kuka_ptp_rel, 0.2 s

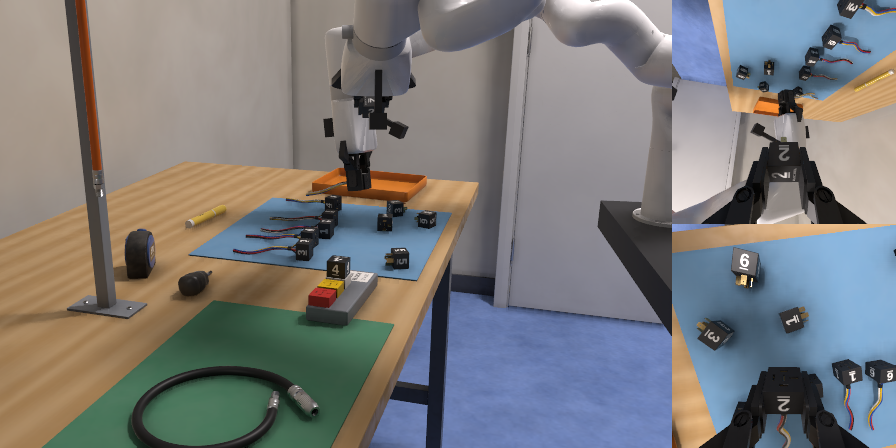R joints 28 53 -27 60 31 79 -161, 691 -137 93, -13 15 -98, 31 95 10, 29. L joints -3 20 18 95 49 55 87, 648 65 269, 13 -74 -65, 98 17 0, 27. Camera 538 1186 415, 14 -94 -30, -99 -15 0

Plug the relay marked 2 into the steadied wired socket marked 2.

R: PTP_REL {A1 -2.73, A2 1.16, A3 1.64, A4 -3.79, A5 3.22, A6 4.49, A7 6.13}
R: GRIP(0.0)
L: GRIP(0.0)
